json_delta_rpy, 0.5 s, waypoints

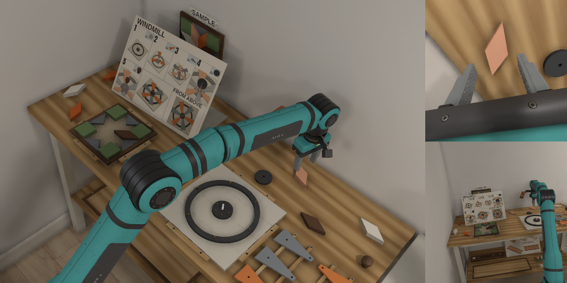R 965 -40 71, 1 0 -100, -100 8 -1, 58. Camera 74 -638 1176, 45 54 -71, 81 -59 7

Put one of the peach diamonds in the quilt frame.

{"arm": {"position": {"x": -0.7, "y": -2.4, "z": -28.9}, "rotation": {"roll": -0.4, "pitch": 0.3, "yaw": -0.6}, "grip": 0.46}}
